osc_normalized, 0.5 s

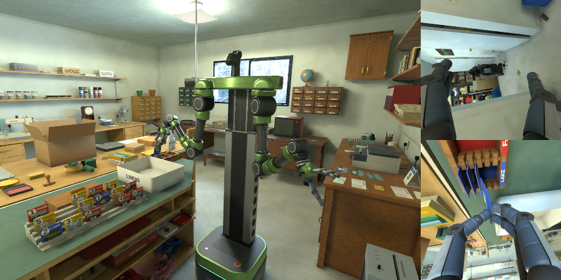R 162 -613 164, 46 9 -88, -3 100 9, 0, tips 0 -8 144, 12 7 147, -12 6 147. L 368 636 197, 55 78 -31, -18 -25 -95, 126, tips 0 75 145, 12 -74 147, -12 -74 147. Base. Camera 1336 721 587, -80 -56 -22, -58 82 1

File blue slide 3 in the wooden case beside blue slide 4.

[-0.012, -0.004, -0.121, 0.000, 0.000, 0.000, 1.00, 0.000, 0.000, 0.000, 0.000, 0.000, 0.000, 0.000, 0.000, 0.000, 0.000, 0.001, -0.001, 0.000, 0.000, 0.000, -1.00, 0.000, 0.000, 0.000, 0.000, 0.000, 0.000, 0.000, 0.000, 0.000, 0.000, 0.000, 0.000]
